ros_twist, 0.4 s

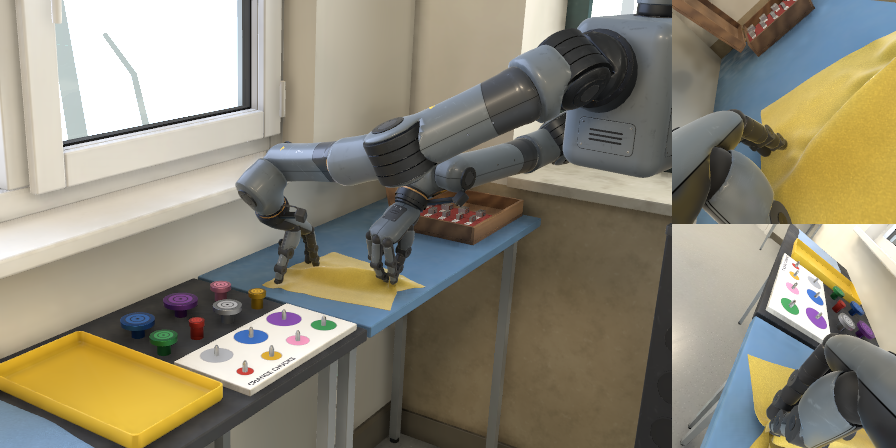R 388 242 36, 0 1 -100, 9 100 1, 0, tips 15 39 124, 23 46 124, 6 48 125, -14 43 56. L 582 300 14, 2 -2 -100, -21 98 -2, 96, tips 17 16 120, 29 -103 124, 6 -111 124, -13 -41 67. Base. Camera -542 1459 618, 63 -72 -30, -74 -67 3

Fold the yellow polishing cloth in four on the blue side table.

right_twist: {linear: {x: 0.000, y: 0.000, z: 0.000}, angular: {x: 0.00, y: 0.00, z: 0.00}}
right_gripper: {position: 0.000}
right_thumb: {thumb_x: 0.000, thumb_y: 0.000, thumb_z: 0.000}
right_index: {index_x: 0.000, index_y: 0.000, index_z: 0.000}
right_middle: {middle_x: 0.000, middle_y: 0.000, middle_z: 0.000}
right_ring: {ring_x: 0.000, ring_y: 0.000, ring_z: 0.000}
left_twist: {linear: {x: -0.001, y: 0.000, z: 0.020}, angular: {x: 0.00, y: 0.00, z: 0.00}}
left_gripper: {position: 0.096}
left_thumb: {thumb_x: -0.001, thumb_y: -0.012, thumb_z: 0.007}
left_index: {index_x: 0.001, index_y: 0.002, index_z: 0.002}
left_middle: {middle_x: 0.000, middle_y: 0.011, middle_z: 0.003}
left_ring: {ring_x: 0.000, ring_y: 0.000, ring_z: 0.000}
cmd_vel: {linear: {x: 0.000, y: 0.000}, angular: {z: 0.000}}
